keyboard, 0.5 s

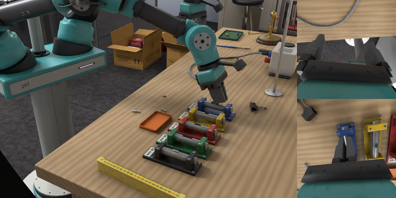R 214 458 869, 35 92 -20, -51 0 -86, 5. L 160 335 1188, 0 100 0, -72 0 -70, 94. Camera 517, -1 47 88, 100 1 0

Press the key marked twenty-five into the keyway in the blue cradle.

R> r1 x1
